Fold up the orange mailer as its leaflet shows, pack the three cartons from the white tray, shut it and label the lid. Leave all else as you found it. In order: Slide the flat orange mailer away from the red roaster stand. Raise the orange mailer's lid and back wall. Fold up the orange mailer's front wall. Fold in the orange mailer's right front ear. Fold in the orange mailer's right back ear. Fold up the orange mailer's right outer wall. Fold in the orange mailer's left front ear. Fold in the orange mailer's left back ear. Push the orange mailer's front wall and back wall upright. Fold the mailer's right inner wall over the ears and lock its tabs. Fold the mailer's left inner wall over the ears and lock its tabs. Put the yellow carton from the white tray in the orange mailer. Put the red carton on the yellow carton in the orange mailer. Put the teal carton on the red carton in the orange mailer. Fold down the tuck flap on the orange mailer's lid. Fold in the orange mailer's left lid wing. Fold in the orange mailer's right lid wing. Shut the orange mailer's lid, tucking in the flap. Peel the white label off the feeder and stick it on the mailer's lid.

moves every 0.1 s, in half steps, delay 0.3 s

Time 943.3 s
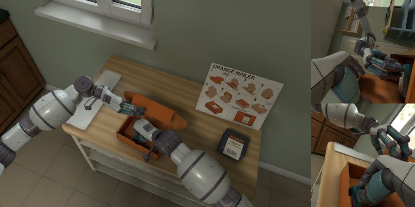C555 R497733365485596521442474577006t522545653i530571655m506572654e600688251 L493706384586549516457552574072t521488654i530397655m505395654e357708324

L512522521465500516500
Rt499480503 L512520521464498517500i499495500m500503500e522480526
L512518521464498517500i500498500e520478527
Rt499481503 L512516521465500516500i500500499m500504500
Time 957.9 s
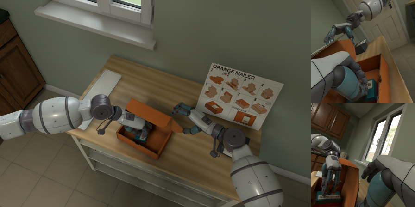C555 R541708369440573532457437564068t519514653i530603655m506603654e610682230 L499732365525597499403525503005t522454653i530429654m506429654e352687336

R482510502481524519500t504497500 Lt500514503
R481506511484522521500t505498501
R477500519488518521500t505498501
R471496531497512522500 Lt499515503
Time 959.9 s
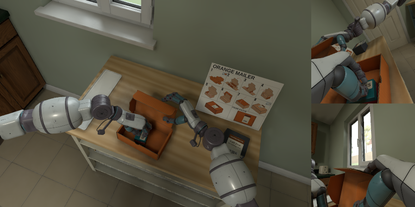C555 R528707385425553539494435576069t522514653i530603655m506603654e600697237 L499731365526597499403526503006t521455653i530429654m506429654e352687336

R535508449483508493500t498500499
R555504453481506490500t498499499e553404458
R569500456482504485500t500497500e550398461
R577492460485502482500e541404460
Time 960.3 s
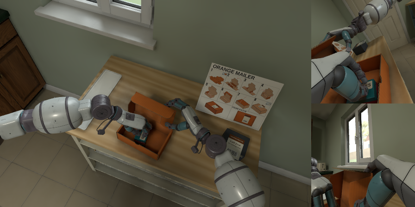C555 R531707376428558538497442581066t521516653i530603655m506603654e606690230 L499731365526597499403526503006t521455653i530429654m506429654e352687336

R572492464490500482500e528422465
R545494482493498487500t501499500e514454480
R514502497e505486496
Re501498502
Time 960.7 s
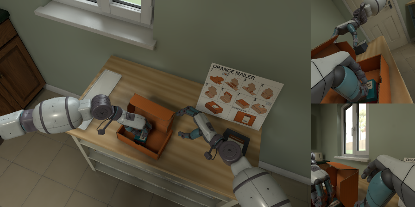C555 R546707366436569534494451587069t520514653i530603655m506603654e617670220 L499731365526597499403526503006t521455653i530429654m506429654e352687336

R500502506500500500500 Lt500516503
R501500504
hold
hold
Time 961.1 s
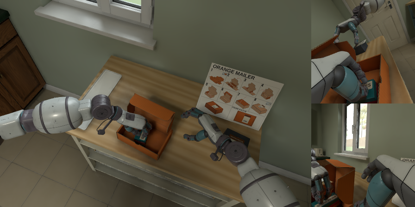C555 R550706364438572532491453588069t521513653i530603655m506603654e618664218 L499731365526597499403526503007t521456653i530429654m506429654e352687336

Lt500515503
R499504504
hold
R499504504
hold
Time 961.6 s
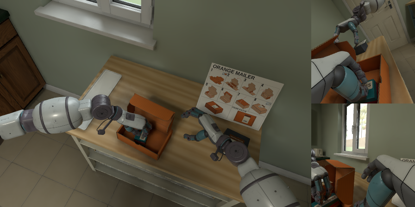C555 R550706364438572532492453588069t521513653i530603655m506603654e618664217 L499731365526597499403526503006t521456653i530429654m506429654e352686336

hold
R501500502497500499500t500501500 Lt500516503i500498500m500498500
R500490500492502496500t500504500i500496500m500496500 L498520501t500519503i500496500m500496500
R502480499487504494500t500508500i500493500m500493500 L498514501t500520503
R504474499484504491500t500510500i500490500m500490500e513432512 L498510501t500521503
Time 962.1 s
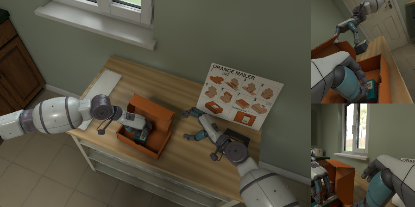C555 R550707364438572532491453588069t521513653i530603655m506603654e618664218 L499731365526597499403526503006t521455653i530429654m506429654e352686336

R502470495479504488500t500505500i500497500m500499500e510434511 L494502500
R504462492474506486500t500499500i500499500m500499500e508438510 L490492497
R504452492471508483500t501500500i500498500m500498500e505442513 L485480495t499514502
R506452492468510482500t500503500i500496500m500495500 L476468485t499505500
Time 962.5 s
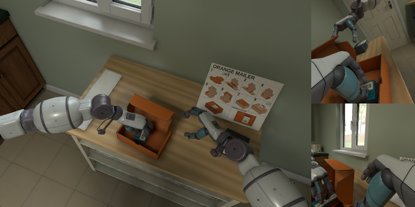C555 R550703364442577528492461592056t521520653i530596655m506596654e620654220 L500731365526597499403526503014t522459653i530425654m506425654e352686336

R506450492468510482500t501512499i500492499m500497499 L467460480t500489498
R506452492468510482500t499500500i500499500m500499500 L466460476t500485497
R492458501470512481500t500501500i499500500m500499500 L455464486t500486498
R461470522472516482500t500497500i500502500 L431476509
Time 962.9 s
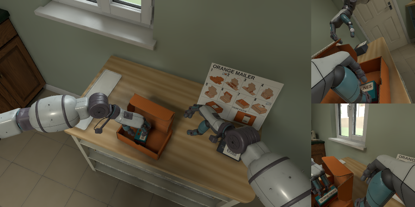C555 R551696362451586516493479597053t521521653i530594655m506594654e622641223 L497728364525597499403525502031t521476656i530425654m506425654e349684336

R434478542476522481500e474458607 L413486529e432464471
R424480550477524478500e462452621 L403490536e433462466
R422478551478524480500e452452627 L404488540498502501500e439464466
R424480550478524480500e441454629 L411488542499506504500
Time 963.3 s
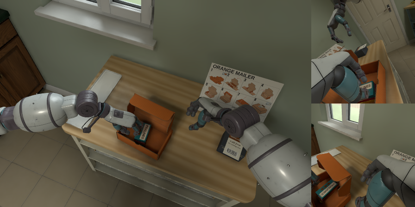C555 R550685361464593498504503600046t521525653i529591655m506592654e620633233 L486719361525597500403525503016t521461654i530425654m506425654e338678332

R424488548478524480500e431456628 L418486550501510510500
R422498549477522483500e421462625 L425486558502516516500
R418512550478518486500e415472619 L428484566500522519500
R414536550479516488500e409488615 L428488566500524519500
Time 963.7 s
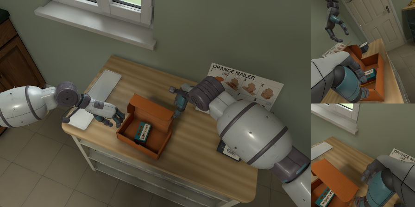C555 R535680372477597488524517595046t522525653i530591654m506591654e610623259 L465716369525597499403525504015t521460654i530425654m506425654e325671325

R424538542484512491500 L440488557502518516500
R457522522492506494500 L468492530500510511500
L494496506
L505498496501500504500
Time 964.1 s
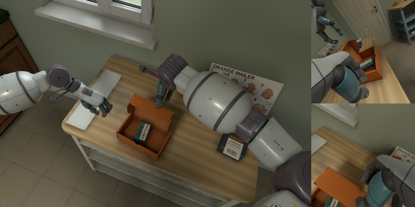C555 R518682382484596475541529587046t522525653i530591654m506591654e593617285 L448713382514599498403514519015t521460654i530425654m506425654e325666327

hold
hold
hold
hold
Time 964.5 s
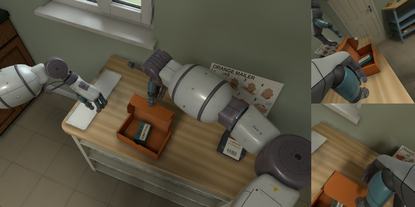C555 R513685384486595472544531584046t522525653i530591654m506591654e587617291 L444711386509600498403509523015t521460654i530425654m506425654e327665329

R496502499 L498502501
hold
L499500498
hold
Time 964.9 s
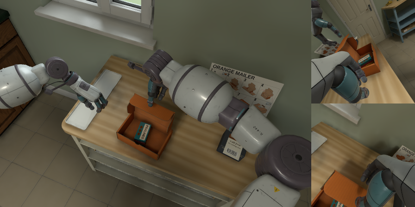C555 R513685384486595472544531584046t522525653i530591654m506591654e587618291 L444712386508600498403509523015t521460654i530425654m506425654e327665329

hold
R494526494
R488550485502500499500
R484554474507500495500
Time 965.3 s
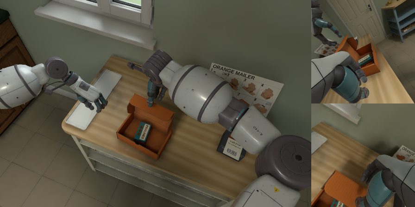C555 R512685384486595472544531584046t522525653i530591654m506591654e587618291 L444712386508600498403509523015t521460654i530425654m506425654e327665329

R482540466514500491500e511506490
R476530456523500488500e511496488
R473524448531500485500e511496488
R474526450533500484500
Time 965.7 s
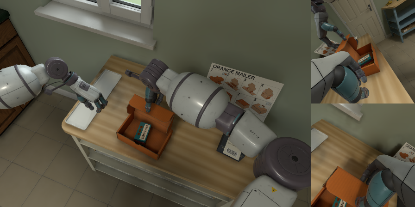C555 R510693381487596475544529585046t522524653i530591654m506591654e587621291 L444712386508600498403509523015t521460654i530425654m506425654e327665329

R475532454532500482500
R479538459532500482500t499500501
R481542464532500482500e487524517
R482542468532500482500e479528524
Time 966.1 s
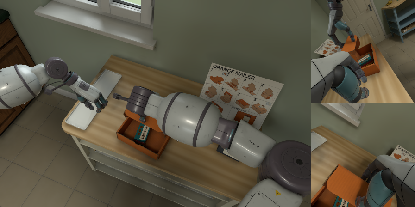C555 R505699372497600495546505589047t522525653i530592654m506591654e590621288 L444712386508600498403509523015t521460654i530425654m506425654e327665329

R486540471532500482500e474532528
R487538475530500483500e472536529
R488538477530500483500i500499501e466540531
R491538480530500483500e463540532
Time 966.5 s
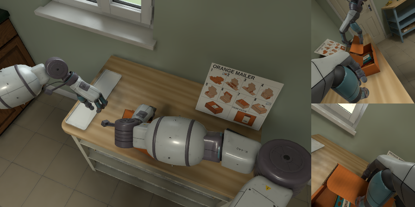C555 R502707365510597520545477586047t521525654i530592654m506591654e587626292 L444712386508600498403509523015t521460654i530425654m506425654e327665329

R491540482526500484500m499499501e461542533
R490538484523500486500e462542530
R493534486519502489500e466540525
R493532486507502495500e479530514
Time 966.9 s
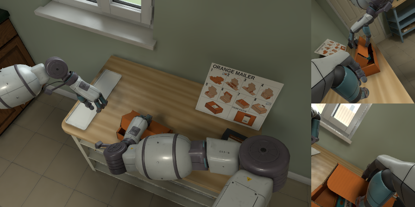C555 R499713361521588542541453578047t521525654i530592655m506591654e581634298 L444712386508600498403509523015t521460654i530425654m506425654e327665329

R492530484494500502500t500501499i499499499m500499499e494520502 L500502500
R493522486482500509500e511508490
R493520486471500514500t501502499i500498499m501499499e523500481
R493518487465500516500t501500500e528496477
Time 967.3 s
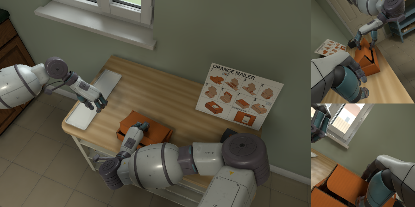C555 R497720357527580553537441571047t521524654i530592655m505591655e575642302 L444712386508600498403509523015t521460654i530425654m506425654e327665329

R496518489465500516500e530496477
R498522494468500518500t500499500m500497499e526496478
R499524498472500516500i500501500
R500514500484500508500
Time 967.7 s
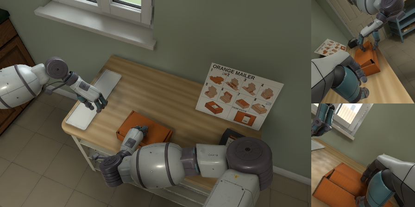C555 R496725354520591537542458581046t521526653i530591654m506593655e578642299 L444712386508600498403509523015t521460654i530425654m506425654e327665329

R500502500
R500480500498500501500
R500456500e509472495
R500442500m500501500e509462495
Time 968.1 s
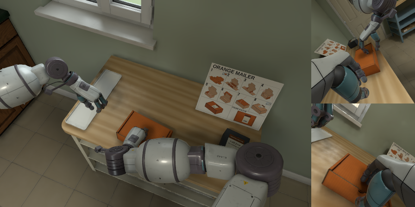C555 R495729352510598519545478587046t522525653i530591654m506591654e582642296 L444712386508600498403509523015t521460654i530425654m506425654e327665329

R500444500e507466495
R500468500e506478498
hold
hold
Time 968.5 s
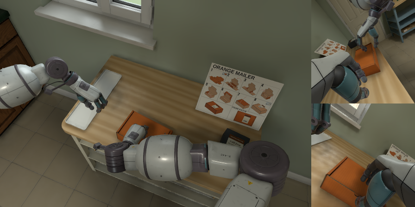C555 R495721352510598519545479587046t522525653i530591654m506590654e584637295 L444712386508600498403509523015t521460654i530425654m506425654e327665329

R500500500
Rm500500501
Rt499496501i499506502m500495498
R500500500t500485502i497517502m501480485
